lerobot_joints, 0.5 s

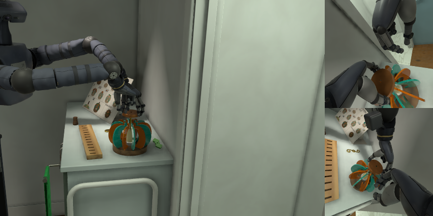R joints 92 32 -85 62 113 -68 -44, 660 -140 1181, 0 0 -100, 34 94 0, 12, tips 15 33 124, 24 61 126, 6 60 125, -10 41 66, -21 39 60. L joints 107 11 -117 71 87 -44 46, 673 -13 1142, 0 0 -100, -93 36 0, 81, tips 15 0 125, 24 -96 126, 6 -96 126, -10 -42 56, -22 -42 51. Torso joints 829. Base. Camera 961 -1422 1592, -9 95 -28, 99 11 5
{"right_j1.pos": 92.2, "right_j2.pos": 31.5, "right_j3.pos": -84.9, "right_j4.pos": 61.6, "right_j5.pos": 113.2, "right_j6.pos": -68.1, "right_j7.pos": -43.5, "right_grip.pos": 13, "right_thumb_x.pos": 14.8, "right_thumb_y.pos": 33.3, "right_thumb_z.pos": 124.4, "right_index_x.pos": 24.2, "right_index_y.pos": 60.7, "right_index_z.pos": 125.7, "right_middle_x.pos": 6.3, "right_middle_y.pos": 60.3, "right_middle_z.pos": 125.3, "right_ring_x.pos": -10.2, "right_ring_y.pos": 40.5, "right_ring_z.pos": 66.0, "right_little_x.pos": -21.2, "right_little_y.pos": 38.9, "right_little_z.pos": 59.5, "left_j1.pos": 106.9, "left_j2.pos": 10.5, "left_j3.pos": -117.4, "left_j4.pos": 71.2, "left_j5.pos": 87.3, "left_j6.pos": -44.4, "left_j7.pos": 46.5, "left_grip.pos": 84, "left_thumb_x.pos": 15.0, "left_thumb_y.pos": -0.2, "left_thumb_z.pos": 125.1, "left_index_x.pos": 24.0, "left_index_y.pos": -96.3, "left_index_z.pos": 125.9, "left_middle_x.pos": 5.9, "left_middle_y.pos": -96.3, "left_middle_z.pos": 125.6, "left_ring_x.pos": -10.3, "left_ring_y.pos": -42.3, "left_ring_z.pos": 56.1, "left_little_x.pos": -21.9, "left_little_y.pos": -41.5, "left_little_z.pos": 50.7, "t1.pos": 829.0, "forward.pos": 0.0, "left.pos": 0.0, "turn_left.pos": 0.0}

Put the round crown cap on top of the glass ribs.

{"right_j1.pos": 92.2, "right_j2.pos": 31.5, "right_j3.pos": -84.9, "right_j4.pos": 61.6, "right_j5.pos": 113.3, "right_j6.pos": -68.2, "right_j7.pos": -43.5, "right_grip.pos": 13, "right_thumb_x.pos": 14.8, "right_thumb_y.pos": 33.0, "right_thumb_z.pos": 124.4, "right_index_x.pos": 24.4, "right_index_y.pos": 60.5, "right_index_z.pos": 125.8, "right_middle_x.pos": 6.3, "right_middle_y.pos": 59.5, "right_middle_z.pos": 125.3, "right_ring_x.pos": -10.3, "right_ring_y.pos": 40.6, "right_ring_z.pos": 65.3, "right_little_x.pos": -20.9, "right_little_y.pos": 38.8, "right_little_z.pos": 59.6, "left_j1.pos": 105.4, "left_j2.pos": 11.1, "left_j3.pos": -116.4, "left_j4.pos": 72.6, "left_j5.pos": 82.7, "left_j6.pos": -44.8, "left_j7.pos": 49.1, "left_grip.pos": 69, "left_thumb_x.pos": 15.7, "left_thumb_y.pos": -13.2, "left_thumb_z.pos": 126.1, "left_index_x.pos": 23.5, "left_index_y.pos": -88.5, "left_index_z.pos": 127.0, "left_middle_x.pos": 6.1, "left_middle_y.pos": -90.9, "left_middle_z.pos": 125.7, "left_ring_x.pos": -10.6, "left_ring_y.pos": -42.5, "left_ring_z.pos": 56.0, "left_little_x.pos": -21.1, "left_little_y.pos": -40.7, "left_little_z.pos": 51.3, "t1.pos": 828.4, "forward.pos": 0.0, "left.pos": 0.0, "turn_left.pos": 0.0}
